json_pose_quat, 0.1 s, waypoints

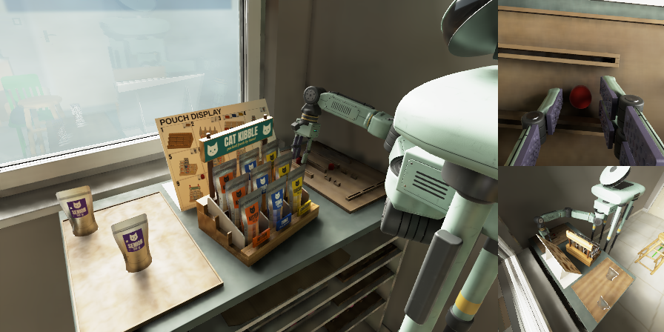R 791 -197 35, -3 24 -97, 100 9 -1, 38. Base. Camera -21 570 585, 74 -48 -48, -54 -84 0
{"arm": {"position": [0.791, -0.197, 0.035], "rotation": [0.092, -0.671, -0.731, -0.079], "gripper": 0.038}, "base": [0.000, 0.000, 0.000]}

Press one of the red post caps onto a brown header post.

{"arm": {"rotation": [0.092, -0.668, -0.734, -0.079]}}
